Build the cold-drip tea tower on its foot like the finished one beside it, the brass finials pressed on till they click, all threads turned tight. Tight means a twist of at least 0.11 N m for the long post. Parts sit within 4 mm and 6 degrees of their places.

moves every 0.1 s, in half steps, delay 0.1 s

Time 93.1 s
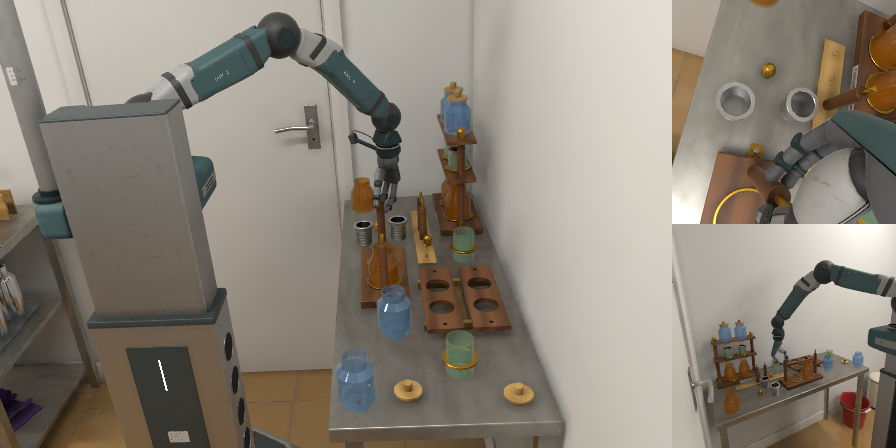C526 R512676630463580453551560562023t516528624i525563625m507570625e461558605

R508502487500614502500
R506502485500612502500
R502502484500612502500
R499502484500614502500
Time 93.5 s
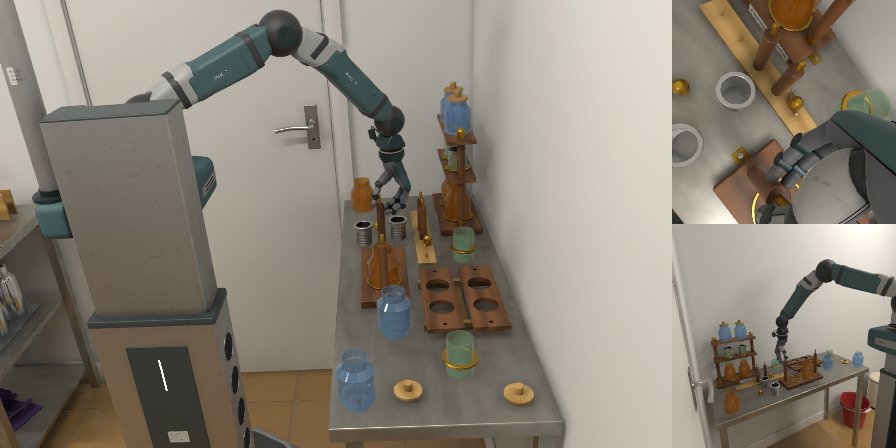C526 R513676630441581504581559495023t516528624i524563625m506569625e462555600

R496502485499614504500
R494500487499612504500t499514497i498495499
R490500488499612504500
R489502490500612502500
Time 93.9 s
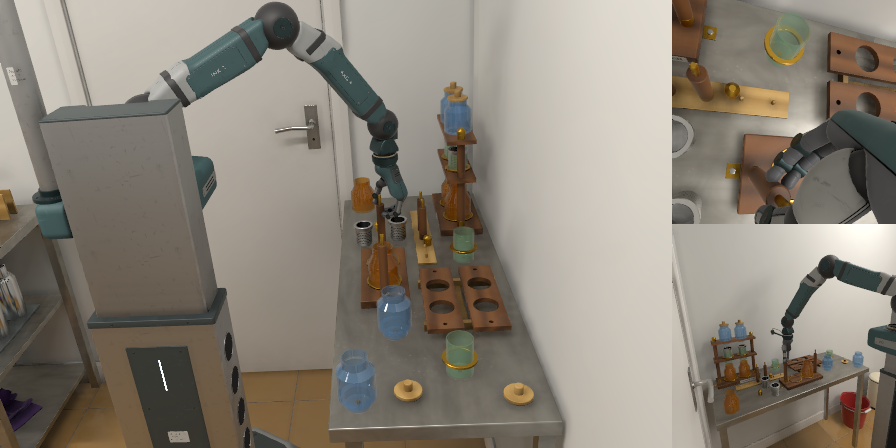C526 R513676629464580548549560437024t515528624i524563625m506569625e460550597

R487502492500612502500
R485502496499614504500
R486502500499614504500
R486502502500612502500
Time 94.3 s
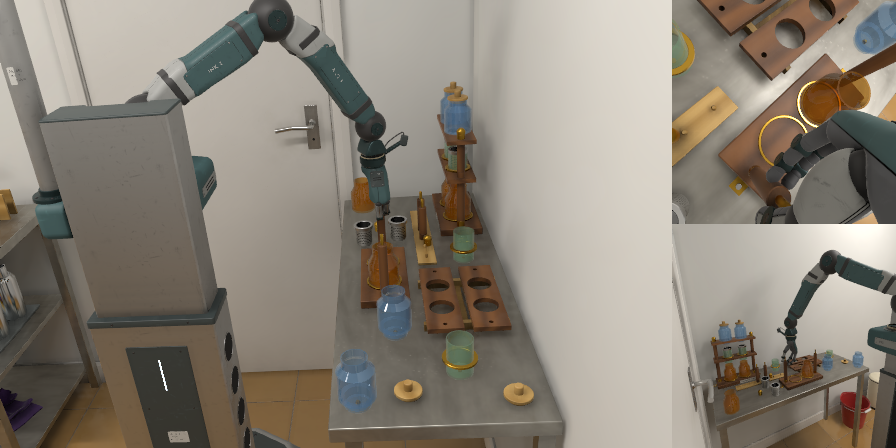C526 R512676629505580560493560420024t514527624i524563625m506569625e459548598

R487502506500612500500
R489502508500604500500
R493502505500566498500
R497502504500524498500
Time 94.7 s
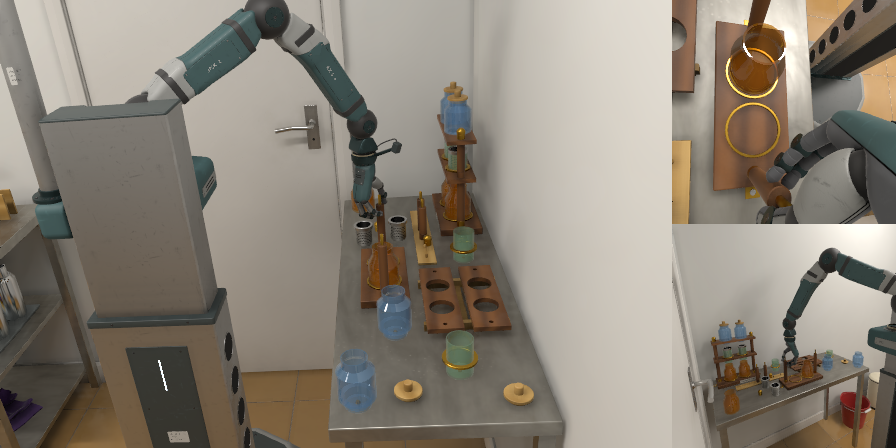C526 R512676628546580537437559450023t514528624i524563625m506569625e456546602

hold
hold
R500502502500494498500t501511498i499496499m500492498
R500502500500484498500t500504499i500499499m500497499
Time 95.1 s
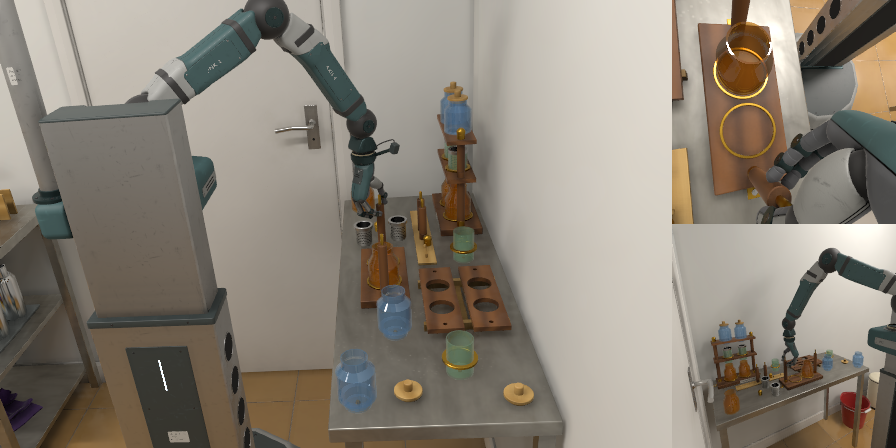C526 R512676629546581536436559451023t514528624i524563625m506569625e456547602

R502502498502450498500t500499500i500501500m500501500
R507502497502414498500t499497500i500503500m500504500
R509500495502394498500t499496500i500504500m500505500
R510500498502388498500m500502500
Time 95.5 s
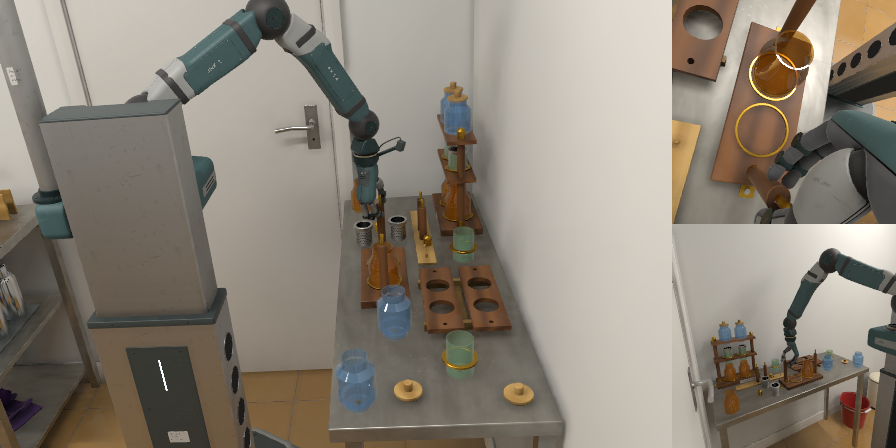C526 R512677629520580556471560425030t514524624i524567625m506572625e457547600

R512500500502386498500m500499500
R512500502500386498500
R510500502500388498500t500501500
R509500505500388500500t501500500i500504500
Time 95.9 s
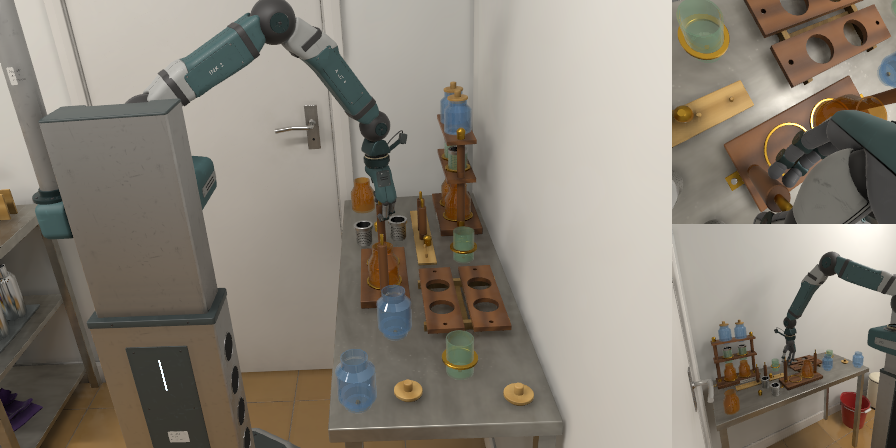C526 R512677629477580556530560426032t514523624i524568625m506572625e459549598

R509500509500386500500
R507500509500386498500t501499500
R504500511500388498500
R500500510500388500500
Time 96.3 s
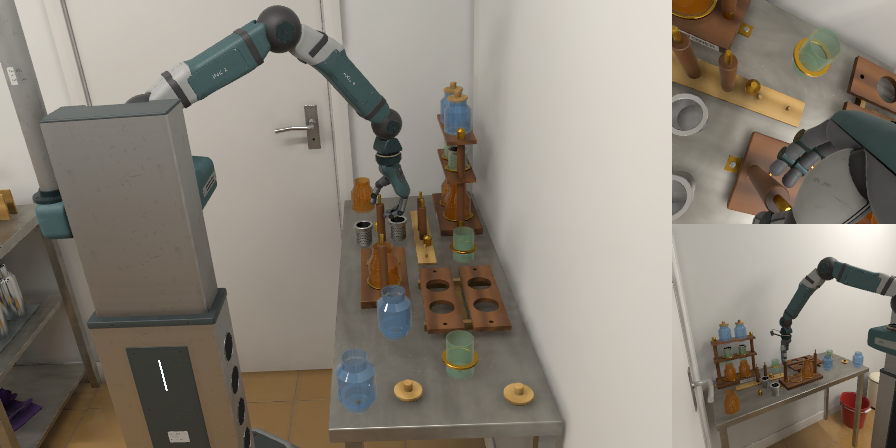C526 R513677629442580514578560481034t515522624i524572625m506572625e462555599

R498500512500386500500
R496500512500386500500
R495500509500388500500
R493498509500388500500
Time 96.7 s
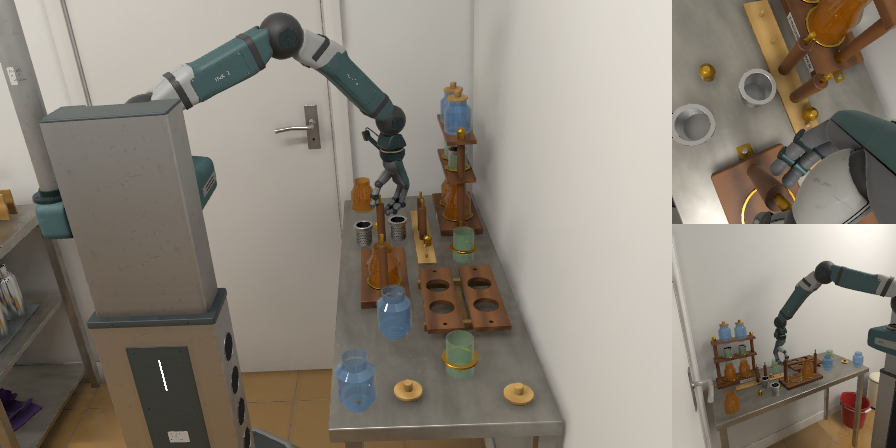C526 R512677630451580465565560546035t515522624i524572625m506572625e462558603

R491500507500388500500
R489500504500388500500
R490500502500388500500
R490498500500386500500
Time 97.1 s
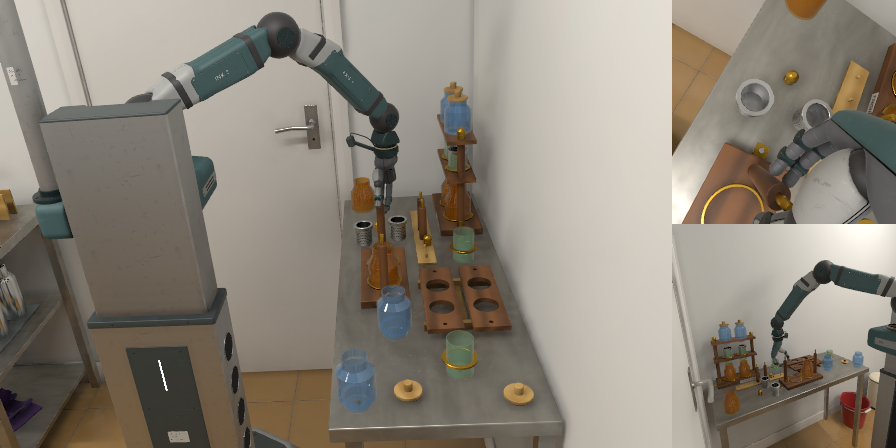C526 R512677630493580440509560579035t515522624i524572625m506572625e460557606

R488500498500386500500
R488500496500388500500
R491500495500388500500
R491500491500388500500
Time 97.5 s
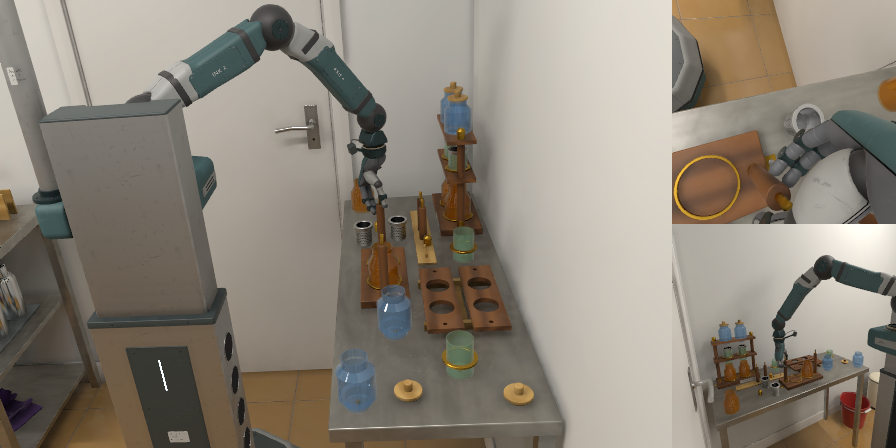C526 R511677630541580456447560559035t515522624i524572625m506572625e457553608

R494500489500388502500
R498500490500386502500
R500500490500386500500
R500498490500394500500
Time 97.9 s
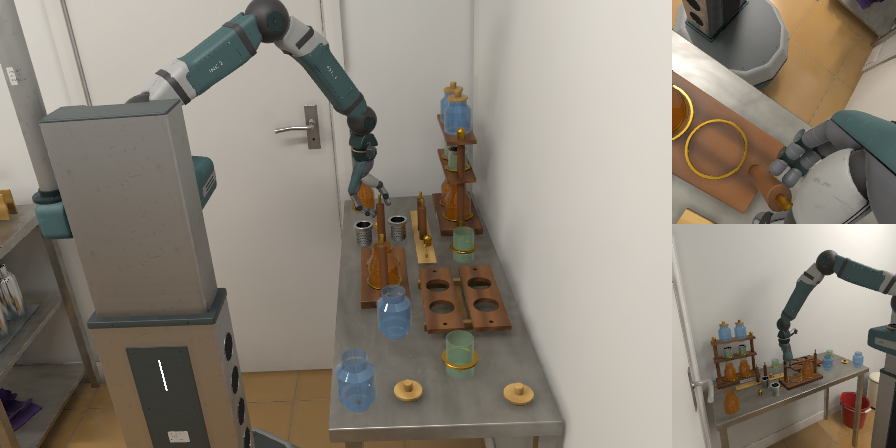C526 R512677629560580494420560507035t515522624i524572625m506572625e455549606

R501498492500434500500
R502500498500478500500
hold
hold
